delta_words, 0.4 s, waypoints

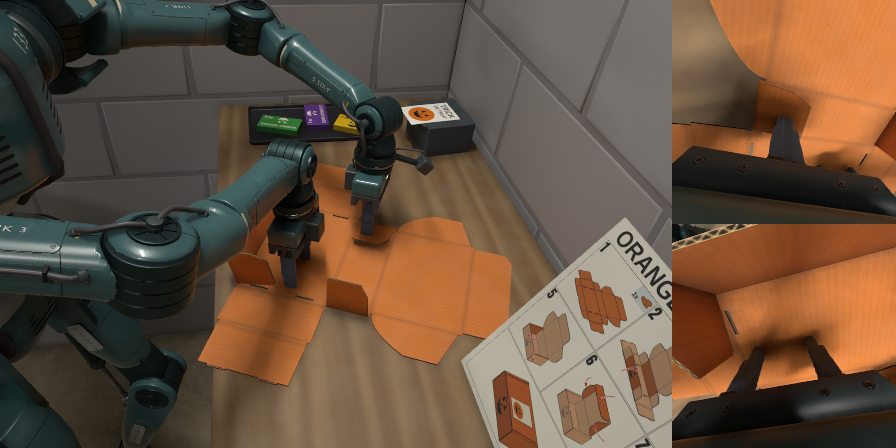R -39 645 634, 4 100 -1, 28 0 96, 59. L 81 636 729, -2 99 -13, -27 -13 -95, 0. Base. Camera 660, 3 65 76, 100 -4 0

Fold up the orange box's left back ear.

R down 12 away 1 tipaway 0 open 1 L right 28 up 60 away 33 tipaway 6 open 20 B500500500
